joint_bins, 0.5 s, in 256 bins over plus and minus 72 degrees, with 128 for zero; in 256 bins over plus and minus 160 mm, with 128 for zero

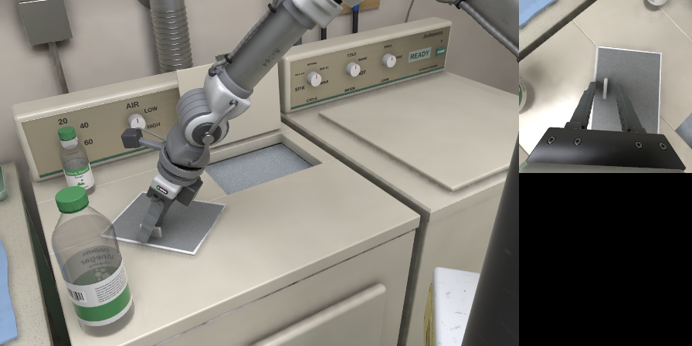R joints -41 58 38 96 106 -17 37, 224 597 24, 2 49 -87, 100 -3 0, 36. Torso joints 263. Camera -312 225 494, 81 27 -52, 29 -96 -5

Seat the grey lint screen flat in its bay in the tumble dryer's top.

128 128 128 128 128 129 129 0 128
